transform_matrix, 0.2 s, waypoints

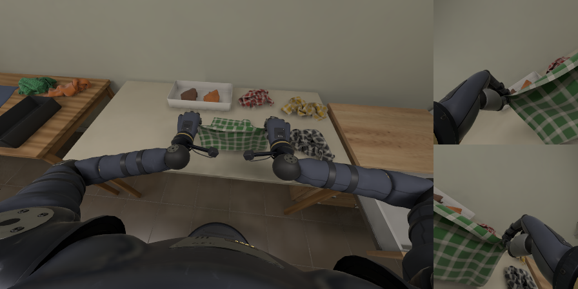R 528 -133 1027, 65 2 -76, 76 2 65, 0, tips 12 48 120, 17 61 125, 4 59 125, -13 53 121, -27 55 109. L 520 142 1026, 65 2 -76, -76 -2 -65, 0, tips 13 -43 124, 22 -50 126, 4 -49 126, -13 -47 122, -28 -49 110. Base. Head 8 55. Camera 122 10 1465, 57 8 -82, 14 -99 0
right matrix: -0.031 0.759 0.651 0.528 1.000 0.021 0.023 -0.133 0.004 0.651 -0.759 1.027; gripper: 0.000; thumb: 0.012 0.048 0.120; index: 0.017 0.061 0.125; middle: 0.004 0.059 0.125; ring: -0.013 0.053 0.121; little: -0.027 0.055 0.109
left matrix: 0.027 -0.756 0.655 0.520 -1.000 -0.023 0.015 0.142 0.003 -0.655 -0.756 1.026; gripper: 0.000; thumb: 0.013 -0.043 0.124; index: 0.022 -0.050 0.126; middle: 0.004 -0.049 0.126; ring: -0.013 -0.047 0.122; little: -0.028 -0.049 0.110
base: 0.000 0.000 0.000
head: 0.139 0.959

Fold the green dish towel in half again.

right matrix: -0.031 0.762 0.647 0.498 1.000 0.023 0.021 -0.137 0.001 0.648 -0.762 0.997; thumb: 0.020 0.073 0.105; index: 0.020 0.038 0.116; middle: 0.005 0.048 0.120; ring: -0.013 0.054 0.121; little: -0.027 0.056 0.109
left matrix: 0.027 -0.771 0.636 0.490 -1.000 -0.020 0.019 0.138 -0.002 -0.636 -0.771 0.996; thumb: 0.021 -0.081 0.102; index: 0.019 -0.027 0.113; middle: 0.005 -0.035 0.118
